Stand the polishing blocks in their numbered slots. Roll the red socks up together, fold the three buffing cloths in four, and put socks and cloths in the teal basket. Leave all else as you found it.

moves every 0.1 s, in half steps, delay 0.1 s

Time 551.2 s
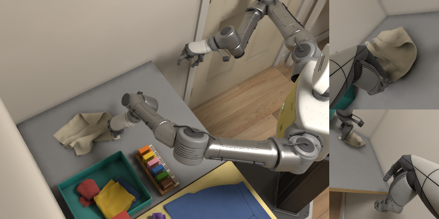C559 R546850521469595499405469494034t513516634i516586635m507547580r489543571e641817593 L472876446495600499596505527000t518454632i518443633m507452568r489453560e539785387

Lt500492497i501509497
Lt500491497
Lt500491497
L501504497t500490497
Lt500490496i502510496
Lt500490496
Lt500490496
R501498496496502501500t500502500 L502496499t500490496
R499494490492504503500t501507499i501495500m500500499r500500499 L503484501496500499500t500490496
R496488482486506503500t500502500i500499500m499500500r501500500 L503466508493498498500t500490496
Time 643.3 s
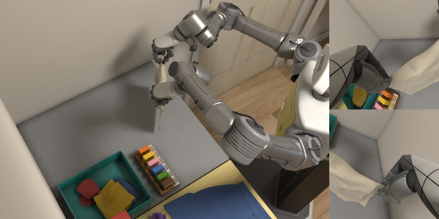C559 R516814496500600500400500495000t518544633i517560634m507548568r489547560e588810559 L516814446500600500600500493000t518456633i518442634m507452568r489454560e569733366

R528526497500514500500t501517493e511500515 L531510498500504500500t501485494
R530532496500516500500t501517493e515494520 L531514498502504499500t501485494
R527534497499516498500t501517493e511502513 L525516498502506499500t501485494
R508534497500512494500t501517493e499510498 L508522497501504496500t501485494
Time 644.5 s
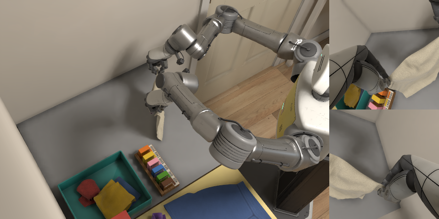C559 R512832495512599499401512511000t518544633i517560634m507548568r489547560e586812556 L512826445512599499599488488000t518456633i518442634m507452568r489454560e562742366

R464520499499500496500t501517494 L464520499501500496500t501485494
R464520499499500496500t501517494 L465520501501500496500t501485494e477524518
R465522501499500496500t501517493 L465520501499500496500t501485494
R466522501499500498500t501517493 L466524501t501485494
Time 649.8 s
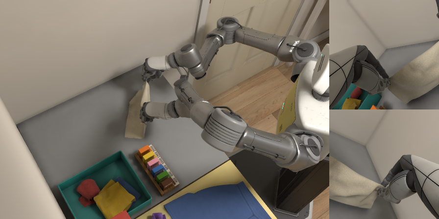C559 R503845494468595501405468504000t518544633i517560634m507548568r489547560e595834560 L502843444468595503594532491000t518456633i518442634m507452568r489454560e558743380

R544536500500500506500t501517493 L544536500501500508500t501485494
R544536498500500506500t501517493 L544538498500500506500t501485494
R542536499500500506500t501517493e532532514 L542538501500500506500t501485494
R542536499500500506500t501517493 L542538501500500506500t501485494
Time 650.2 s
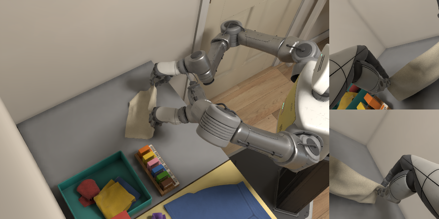C559 R511852494463593501407463504000t518544633i517560634m507548568r489547560e601842563 L511851444463593503592537491000t518456633i518442634m507452568r489454560e554747385

R542536499500500506500t501517493 L542538501500500506500t501485494
R542538499500500506500t501517493 L542540499500500506500t501485494
R542536499502500506500t501516493 L541540497500500506500t501485494
R540536499502500506500t501516493 L542540499500500506500t501485494
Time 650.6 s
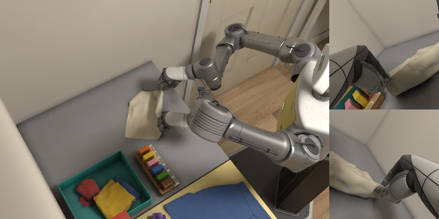C559 R520860494458591501409458504000t518544633i517560634m507548568r489547560e608849565 L519859444459591504591541492000t518456633i518442634m507452568r489454560e550754392

R538534500499500504500t501516493 L542538499500500506500t501485494
R532528500499500504500t501517494 L534532499t501485494
R523520499t501517494e519512506 L523522499t501485494
Rt501517494 L512512498501500502500t501485494
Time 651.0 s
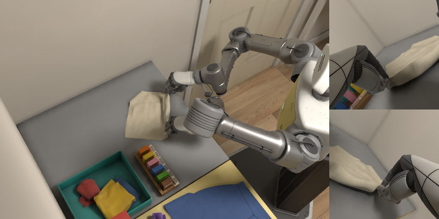C559 R527867494455589501411455504000t518544633i517560634m507548568r489547560e616856566 L527867444455589504589545491000t518456633i518442634m507452568r489454560e546762400

R504502499t501516493 L506504498t501485494
Rt501516493 Lt501485494
Rt501516493 Lt501485494
R501498497t501516493 Lt501485494
Rt501516493 Lt501485494
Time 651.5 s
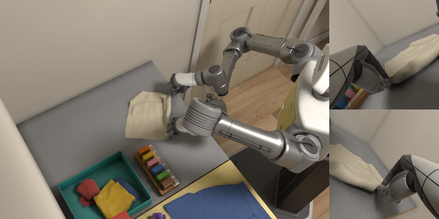C559 R528868494455589502411455504000t518544633i517560634m507548568r489547560e617856567 L528869444455589504589546491000t518456633i518442634m507452568r489454560e546765402

Rt501516493 Lt501485494
Rt501517494 Lt501485494
Rt501517494 Lt501485494
R499498498t501517494 L501498497t501485494
Rt501516493 Lt501485494
Rt501516493 L501500497t501485494
Rt501516493 Lt501485494
Rt501516493 Lt501485494
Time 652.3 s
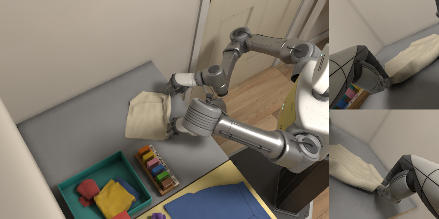C559 R528868494455589502411455504000t518544633i517560634m507548568r489547560e616857567 L528869444455589504589546492000t518456633i518442634m507452568r489454560e546765402

Rt501516493 Lt501485494
Rt501516493 Lt501485494
R502494499500498500500t501517494 L504492501500498500500t501485494
R505482503501496496500t501517494 L508478504501496496500t501485494
R504466507501494491500t501517494 L513462508499494492500t501485494
R506452511502492487500t501516493 L518448511500492487500t501485494e525444485
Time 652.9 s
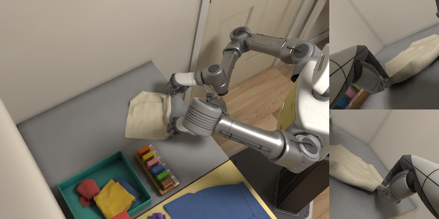C559 R528868494455589501411455504000t518544633i517560634m507548568r489547560e616855567 L528868444455589504589545492000t518456633i518442634m507452568r489454560e546763401

R507446515501490485500t501516493 L523440513499492484500t501485494
R509440514501490485500t501516493 L524436515501490483500t501485494
R507440515501490485500t501516493 L524436515501490483500t501485494
R506442513501490483500t501516493e487428525 L524438515501490483500t501485494
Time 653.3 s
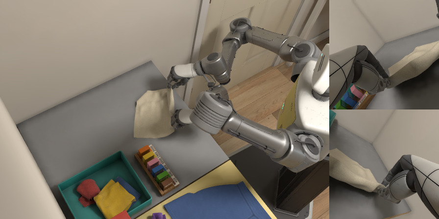C559 R530857497465594499406465497000t518544633i517560634m507548568r489547560e613845572 L533856447464593501593536498000t518456633i518442634m507452568r489454560e552751398

R509444514501490483500t501517493 L524438515501490483500t501485494
R511444513501488485500t501517494 L527440516501490485500t501485494
R513446515502488489500t501517494 L532442519502488487500t501485494
R515448514502488489500t501517493 L534444520501488489500t501485494
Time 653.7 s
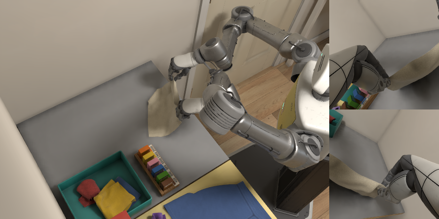C559 R531846500476597498404475489000t518544633i517560634m507548568r489547560e612831577 L538844450475597499597525505000t518456633i518442634m507452568r489454560e558742393

R516448516502488489500t501516493 L536446520501488489500t501485494
R516448516501488491500t501516493 L537448521501488489500t501485494
R516450516501488491500t501516493 L536448520502488489500t501485494e523476505
R516452516502488489500t501517493 L536448520502488489500t501485494
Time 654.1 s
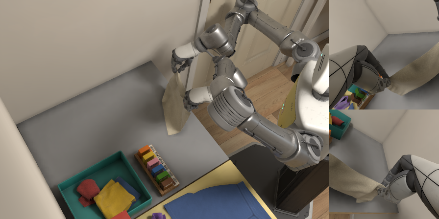C559 R535836503483598497403483481000t518544633i517560634m507548568r489547560e613819581 L546833455483599498598517514000t518456633i518442634m507452568r489454560e563736393

R516452516502488489500t501517493 L537450523502488489500t501485494
R518458517502486489500t501517493 L540456525501488489500t501485494
R522468520503486491500t501517493 L545464527501486491500t501485494
R525478523503486491500t501517493 L550476530503484491500t501485494
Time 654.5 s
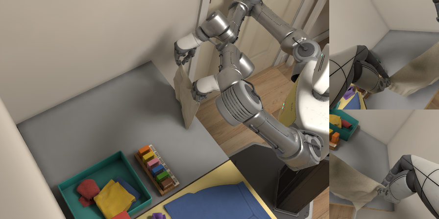C559 R538827507491600498405491472000t518544633i517560634m507548568r489547560e616810584 L554823460491600498597510523000t518456633i518442634m507452568r489454560e567731395

R529492522503484491500t501517493 L553490533503484491500t501485494
R529504522504482492500t501517493 L553504533503484491500t501485494
R526520521504484492500t501517493 L548520530504484492500t501485494e506506555
R520536516504490492500t501517493 L539538523504488492500t501485494e498514551
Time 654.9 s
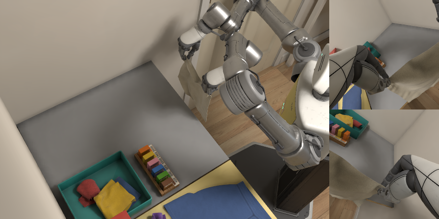C559 R544825512497600499408497461000t518544633i517560634m507548568r489547560e622806587 L565820467497600499594503534000t518456633i518442634m507452568r489454560e570730403

R514550510502494493500t501516493 L526552514502494493500t501485494e489524544
R507560502503496495500t501516493 L512562504502498493500t501485494
R501566497503498495500t501517493 L504564501503498495500t501485494
R501566496t501517494 L503566497503498497500t501485494
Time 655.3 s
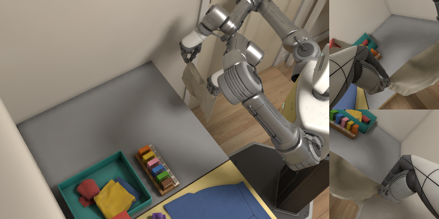C559 R547833515501600501410501456000t518544633i517560634m507548568r489547560e626810589 L570829471501600500592499539000t518456633i518442634m507452568r489454560e569734413

R501566497503500497500t501517494 L504564499503498497500t501485494
R502564499503498497500t501517493 L504566499503500495500t501485494
R501558497503498497500t501516493 L502558499t501485494
R501546497501500497500t501516493 L501544497501500497500t501485494
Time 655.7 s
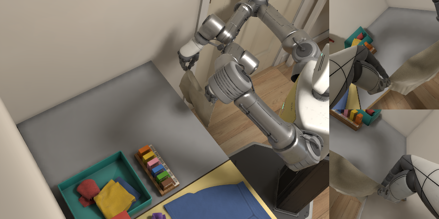C559 R547849515504600503411505455000t518545633i517561635m507548568r489547560e626817588 L571844471505600502591495540000t518456633i518442634m507452568r489454560e564741418

R501526497t501516493 L503526497t501485494
R502510499500500500500t501516493 Lt501485494
Rt501516493 L503502497t501485494
Rt501517493 Lt501485494
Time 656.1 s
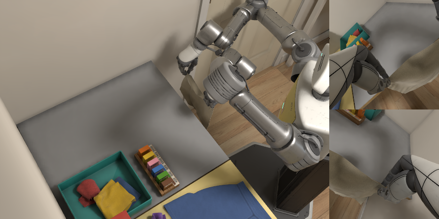C559 R547856515506600503411507455000t518544633i517560634m507548568r489547560e627821588 L571851471506600502591494540000t518456633i518442634m507452568r489454560e562746421

Rt501517494 Lt501485494
Rt501517494 Lt501485494
Rt501517493 Lt501485494
Rt501516493 Lt501485494
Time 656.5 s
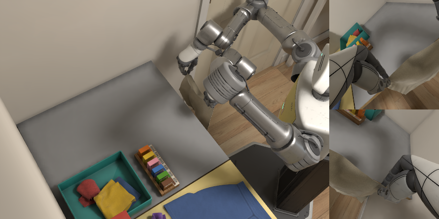C559 R547856515506600503411506455000t518544633i517560634m507548568r489547560e627821588 L571851471506600502591494540000t518456633i518442634m507452568r489454560e562746421

Rt501516493 Lt501485494
Rt501516493 Lt501485494
Rt501516493 Lt501485494
Rt501517493 Lt501485494
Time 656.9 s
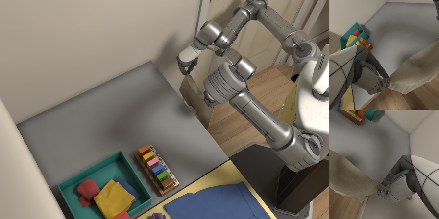C559 R547856515506600503411506455000t518544633i517560634m507548568r489547560e627821588 L571851471506600502591494540000t518456633i518442634m507452568r489454560e562746421

Rt501517493 Lt501485494
Rt501517493 Lt501485494
Rt501517493 Lt501485494
Rt501517493 Lt501485494
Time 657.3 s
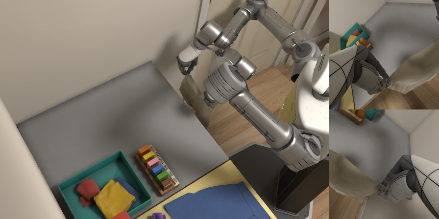C559 R547856515506600503411506455000t518544633i517560634m507548568r489547560e627821588 L571851471506600502591494540000t518456633i518442634m507452568r489454560e562746421

Rt501517493 Lt501485494
R498500494t501517493 L496500495t501485494e499500496
R490502489501500497500t501517493 L488504489501500497500t501485494e494502487
R480506484503502497500t501517493 L478508484t501485494
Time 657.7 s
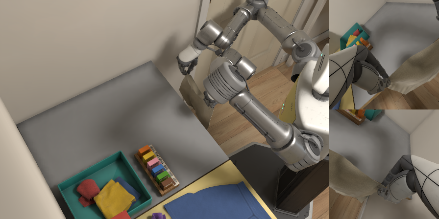C559 R547856515506600503411506455000t518544633i517560634m507548568r489547560e626821588 L571851471506600502591494540000t518456633i518442634m507452568r489454560e562746421

R471508478503502495500t501517493 L467510477503502495500t501485494
R467512477503502495500t501517493 L462512475503502495500t501485494
R466510475503502497500t501517493 L461512473503502495500t501485494
R466510475503504497500t501517493 L461512473503502497500t501485494
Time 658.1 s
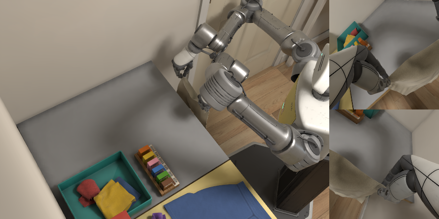C559 R541858512509599504411510456000t518544633i517560634m507548568r489547560e619823584 L565853467509600503592490539000t518455633i518442634m507452568r489454560e558747414

R466510475503504495500t501517493 L462510475503502497500t501485494
R465508478t501517493 L462510475503504495500t501485494
R468508479501504497500t501517493 L460508475503506497500t501485494
R468504481502506499500t501517493 L458508476501506497500t501485494
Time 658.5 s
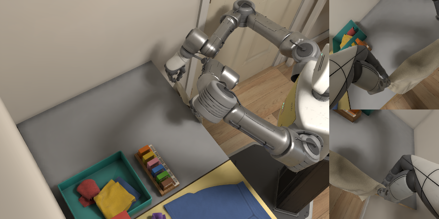C559 R534861507513599506410514458000t518544633i517560634m507548568r489547560e610824578 L557856463513599505592486537000t518455633i518442634m507452568r489454560e554750405

R470504480502508499500t501517493 L458506476502506499500t501485494
R471504482502508499500t501517493 L459504478502506499500t501485494
R469504483502506499500t501517493 L459502478501506497500t501485494
R469502483501506497500t501517493 L459502478501508497500t501485494
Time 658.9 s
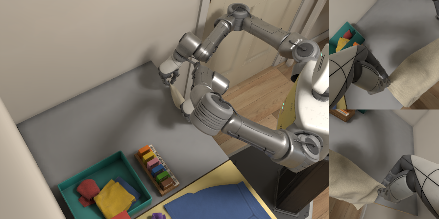C559 R527862504514599506408516463000t518544633i517560634m507548568r489547560e604825573 L548858458515599505593484533000t518455633i518442634m507452568r489454560e551752396

R471502484501508497500t501517493 L457502479502508499500t501485494
R471500484500508500500t501517493 L457502479500508500500t501485494e495508468
R470500485500508500500t501517493 L458500481500506500500t501485494e496508470
R470500487500508500500t501517493 L458500482500508500500t501485494e494510470
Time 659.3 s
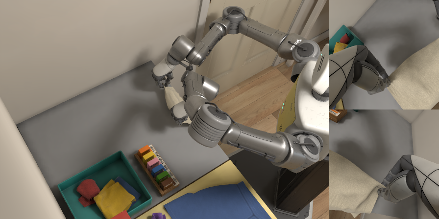C559 R521863501516598506407517468000t518544633i517560634m507548568r489547560e599825568 L539858454516599505595483528000t518455633i518442634m507452568r489454560e550754388

R471498489502508499500t501517493 L456500483502508499500t501485494e494514470
R473498488501510502500t501517493 L456500483502510499500t501485494
R473498488501510502500t501517493 L457498485500510500500t501485494
R473498490501510502500t501517493 L457496485501510502500t501485494
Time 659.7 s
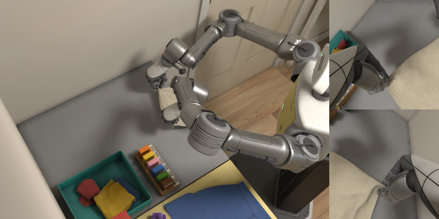C559 R515863498517598505405518473000t518544633i517560634m507548568r489547560e594825563 L529859451518598504596482522000t518456633i518442634m507452568r489454560e549756382

R472496492500510500500t501517493 L458496487501510502500t501485494
R472496492500510500500t501517493e480490477 L456496487501510502500t501485494
R470494493501510502500t501517493 L456496487500510500500t501485494
R470494493501510502500t501517493 L456494489500508500500t501485494
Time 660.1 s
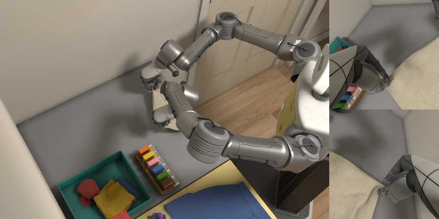C559 R508863497518598503404518480000t518544633i517560634m507548568r489547560e590824558 L520858448517598503597482515000t518456633i518442634m507452568r489454560e549758377

R470494493501510502500t501517493 L457494491501510502500t501485494
R471494495501510502500t501517493 L455494492501510502500t501485494
R473494494499508503500t501517493 L455494492501508504500t501485494
R472492497499508504500t501517493 L456494494501508504500t501485494
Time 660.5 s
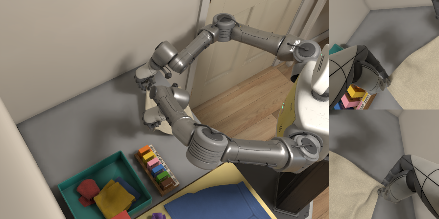C559 R502862495517598503402518487000t518544633i517560634m507548568r489547560e586823553 L511858446518598501598482508000t518456633i518442634m507452568r489454560e548761373

R472494499499508504500t501517493 L456494496499508504500t501485494
R472492499501508504500t501517493 L455492498499508504500t501485494e493512504
R470492499499508504500t501517493 L455492498500508506500t501485494e494510506
R470492498500508506500t501517493 L457492498502508506500t501485494
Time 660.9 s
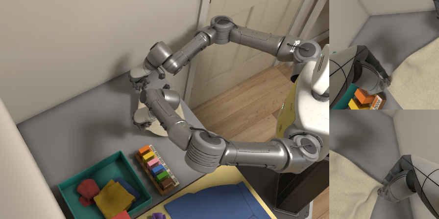C559 R495861495516599501402516493000t518544633i517560634m507548568r489547560e583822549 L501857445515599500599485502000t518456633i518442634m507452568r489454560e547763372

R470492499500508506500t501517493 L457492498501508504500t501485494
R470492499501508504500t501517493 L455492498501506504500t501485494
R470492499501508504500t501517493 L455492498499506504500t501485494
R473494501499506504500t501517493 L461492498499506504500t501485494
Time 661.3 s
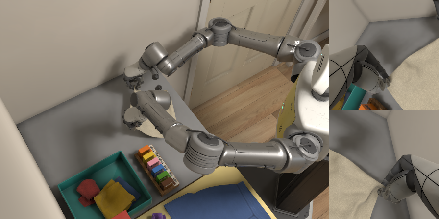C559 R488860495513599501401513498000t518544633i517560634m507548568r489547560e581821545 L491855445513599500599487497000t518456633i518442634m507452568r489454560e546766372

R480492498499504504500t501517493 L472494499501506504500t501485494
R490494501t501517493 L485496499t501485494
R496496501501502502500t501517493 Lt501485494
Rt501517493 Lt501485494
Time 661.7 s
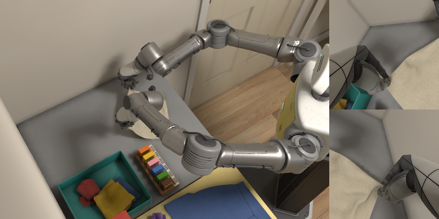C559 R484859494511599500401511502000t518544633i517560634m507548568r489547560e579820541 L484855444511599500599489493000t518456633i518442634m507452568r489454560e545768372

Rt501517493 Lt501485494
Rt501517493 Lt501485494
Rt501517493 Lt501485494
Rt501517493 Lt501485494
Rt501517493 Lt501485494
R504498501t501517493 Lt501485494
Rt501517493 L503496503t501485494
R505498503t501517493 Lt501485494
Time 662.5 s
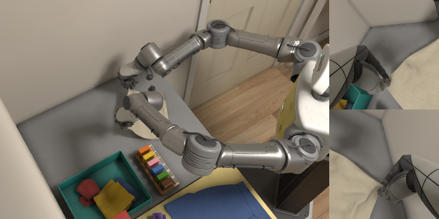C559 R483859494510599500401510502000t518544633i517560634m507548568r489547560e579820541 L484855444511599500599489493000t518456633i518442634m507452568r489454560e545768372

Rt501517493 Lt501485494
Rt501517493 Lt501485494
Rt501517493 Lt501485494
Rt501517493 L504498501t501485494
R511496501499500504500t501517493 L513498500500500506500t501485494
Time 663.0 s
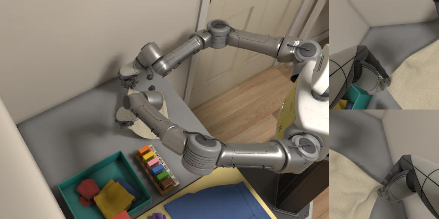C559 R484859495510599500401510502000t518544633i517560634m507548568r489547560e579820541 L484854445511599500599489493000t518456633i518442634m507452568r489454560e545768372

R520496502499500511500t501517493 L522498501500502513500t501485494
R530496502500498519500t501517493 L533496504500502519500t501485494
R537496502499498523500t501517493 L541498503499500522500t501485494
R541500503500498525500t501517493 L545500502499500523500t501485494e510470516
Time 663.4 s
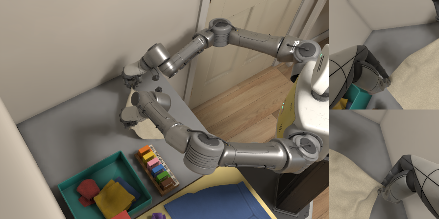C559 R487858495501600500400501501000t518544633i517560634m507548568r489547560e582823546 L488854445501600501600499492000t518456633i518442634m507452568r489454560e546765372

R541504503499498523500t501517493 L543504502500500525500t501485494
R536506501499498522500t501517493 L543510502499500523500t501485494
R534508499498500520500t501517493e529528528 L540514501501500521500t501485494
R532510500500500519500t501516493e530530526 L538516500500500519500t501485494
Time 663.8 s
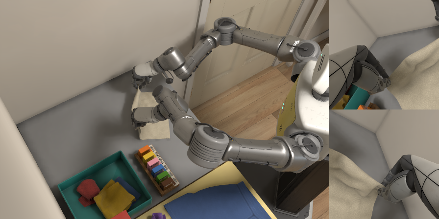C559 R494859495484599500401484500000t518544633i517560634m507548568r489547560e590830555 L496856445484599501598516492000t518456633i518442634m507452568r489454560e549759374

R532510500500500519500t501516493 L537516498500500519500t501485494
R530512501500500519500t501516493 L538518500500500519500t501485494
R530514501500500519500t501517494 L538520500500500519500t501485494
R531516498499500517500t501517494 L535520499501500516500t501485494
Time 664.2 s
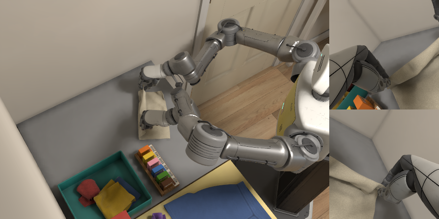C559 R499861495471596500404471501000t518544633i517560634m507548568r489547560e596837560 L503859445471596502595529492000t518456633i518442634m507452568r489454560e548760376

R531516498499500515500t501517494 L535520499501500516500t501485494
R529516499501500515500t501516493 L534522499501500516500t501485494
R525518500501500516500t501516493 L534524499501500516500t501485494
R521514499500500513500t501516493 L525520500500500513500t501485494
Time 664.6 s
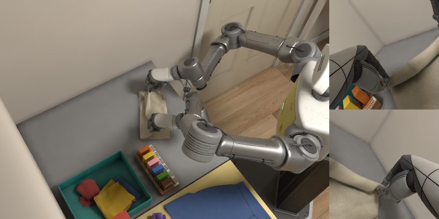C559 R505865495460592500408460501000t518545633i517561635m507548568r489547560e603845563 L509864445460592503591540493000t518456633i518442634m507452568r489454560e545765381

R515510499499500509500t501516493 L519514500499500509500t501485494
R508504499t501516493 L511506501500500506500t501485494
R504502501501500502500t501516493 Lt501485494
R502498499t501516494 Lt501485494
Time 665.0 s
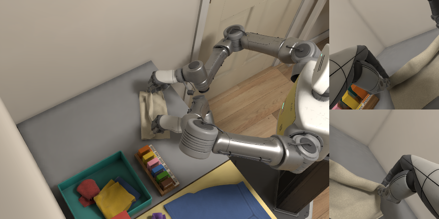C559 R507867495455589500411455501000t518544633i517560634m507548568r489547560e607850563 L512866445454589503589546492000t518456633i518442634m507452568r489454560e543769385

Rt501516494 Lt501485494
Rt501516494 Lt501485494
Rt501516493 Lt501485494
Rt501516493 Lt501485494
Rt501516493 Lt501485494
Rt501516494 L501498497t501485494
R499498498t501516494 L501500496t501485494
Rt501516494 Lt501485494
Rt501516494 Lt501485494
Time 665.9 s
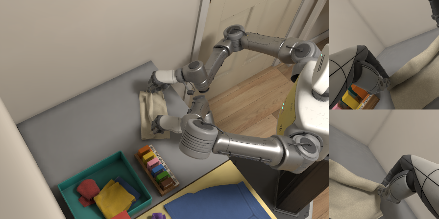C559 R507867495455589500411455501000t518544633i517560634m507548568r489547560e607850563 L512866445454589503589546492000t518456633i518442634m507452568r489454560e543769385

Rt501516493 Lt501485494
Rt501516493 Lt501485494
R504500501t501516493 L504498501500498500500t501485494
R506502500501498502500t501516494 L509500501501496502500t501485494
R511504501499496504500t501516494e511502509 L514504504501496502500t501485494
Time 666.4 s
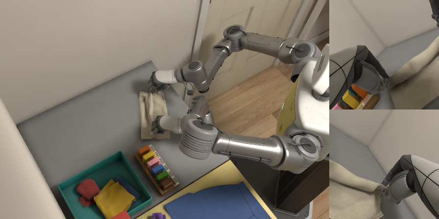C559 R507867495455589500411455500000t518544633i517560634m507548568r489547560e607850563 L512867445454589503589546493000t518456633i518442634m507452568r489454560e543769385

R513508502499494504500t501516494 L518508504499494504500t501485494
R516508503499494504500t501516494 L523508505499494504500t501485494
R516508503500494506500t501516493 L523508505502494506500t501485494
R515508501500494506500t501516493 L523510505502494506500t501485494
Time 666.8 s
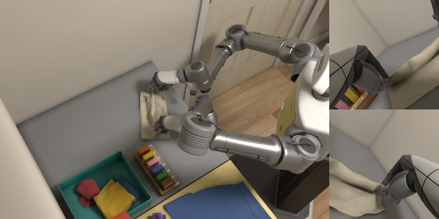C559 R509869496452588498412452497000t518544633i517560634m507548568r489547560e610851565 L516868446452588501588548497000t518456633i518442634m507452568r489454560e542772390

R515512501499494504500t501516493 L523512505499492504500t501485494
R513512502499494504500t501516494 L520512504499492504500t501485494
R513512502500496506500t501516494 L520512504500494506500t501485494
R513510500499498504500t501516494 L518512502t501485494e500518532
